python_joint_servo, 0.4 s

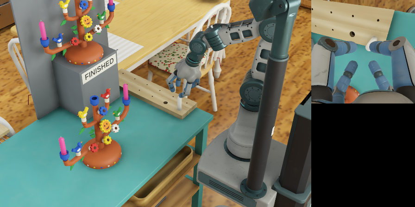R joints 70 -86 -14 137 5 38 -129, 423 -95 975, 32 2 -95, -73 64 -24, 40, tips 0 -30 157, 30 0 157, 0 30 158, -30 0 158. Torso joints 575. Base. Camera -417 1143 2072, 49 -62 -62, -79 -61 -1
arm.servo_j([1.224, -1.504, -0.240, 2.393, 0.092, 0.668, -2.243])
arm.gripper.move(0.040)
arm.move_thumb(0.000, -0.030, 0.157)
arm.move_index(0.030, 0.000, 0.157)
arm.move_middle(0.000, 0.030, 0.158)
arm.move_ring(-0.030, 0.000, 0.158)
torso.move(0.575)
base.move(0.000, 0.000, 0.000)

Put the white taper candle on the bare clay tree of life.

arm.servo_j([1.284, -1.539, -0.199, 2.429, 0.065, 0.562, -2.234])
